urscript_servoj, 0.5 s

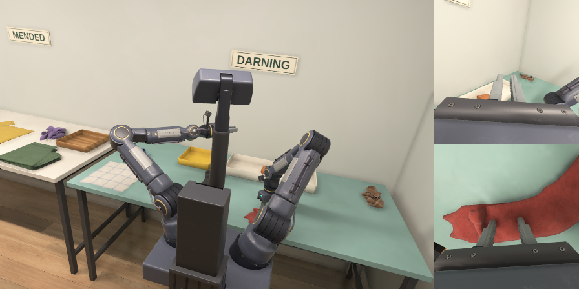R joints 1 32 10 116 -40 42 -6, 401 -169 21, 0 0 -100, 71 -70 0, 41. L joints 67 37 101 118 161 0 148, 482 59 397, 64 -77 0, -77 -64 0, 13. Torso joints 457. Base. Camera -789 -181 861, 89 22 -40, 28 -96 8
servoj([0.0213, 0.5579, 0.1761, 2.0330, -0.6900, 0.7295, -0.1039]) # right
rq_move(159) # right
servoj([1.1723, 0.6471, 1.7711, 2.0534, 2.8047, 0.0035, 2.5891]) # left
rq_move(225) # left
set_torso([0.457])
set_base([0.000, 0.000, 0.0000])

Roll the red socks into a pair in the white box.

servoj([0.0223, 0.5738, 0.1665, 2.0329, -0.7010, 0.7130, -0.0980]) # right
rq_move(166) # right
servoj([1.1709, 0.6472, 1.7699, 2.0520, 2.8047, 0.0027, 2.5891]) # left
